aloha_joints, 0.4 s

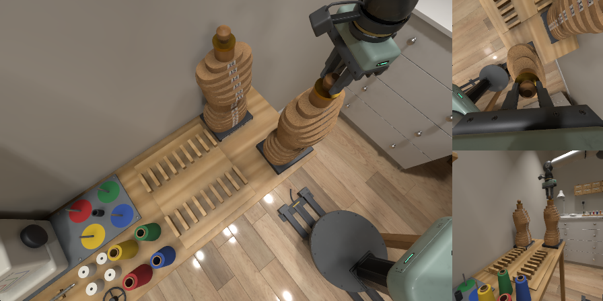R joints -11 27 0 72 0 81 124, 598 115 403, 0 0 -100, 93 -38 0, 33. Torso joints 542. Base. Camera 505 449 756, 28 -19 -94, -61 -79 -2
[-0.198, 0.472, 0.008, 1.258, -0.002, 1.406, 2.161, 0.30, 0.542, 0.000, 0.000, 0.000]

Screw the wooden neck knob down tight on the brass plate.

[-0.285, 0.473, -0.126, 1.258, 0.059, 1.414, 2.801, 0.20, 0.542, 0.000, 0.000, 0.000]
